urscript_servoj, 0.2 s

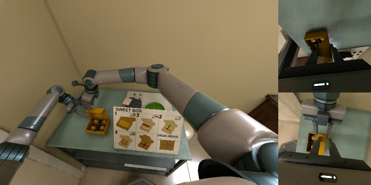R joints 81 4 -92 76 -101 65 6, 668 150 194, 14 31 -94, 92 -40 0, 32. L joints 51 26 -42 67 79 -97 -87, 662 177 113, -21 -49 -85, 92 -40 1, 48. Torso joints 806. Base. Camera 135 -24 756, 68 -23 -69, -32 -95 0
servoj([1.4107, 0.0785, -1.6029, 1.3297, -1.7596, 1.1431, 0.1129]) # right
rq_move(191) # right
servoj([0.8877, 0.4584, -0.7357, 1.1698, 1.3873, -1.6859, -1.5193]) # left
rq_move(159) # left
set_torso([0.806])
set_base([0.000, 0.000, 0.0000])

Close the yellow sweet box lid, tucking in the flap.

servoj([1.3855, 0.1175, -1.6226, 1.3909, -1.7919, 1.1232, 0.1429]) # right
servoj([0.8907, 0.4552, -0.7373, 1.1584, 1.3885, -1.6901, -1.5221]) # left
rq_move(175) # left
set_base([0.000, 0.000, -0.0005])
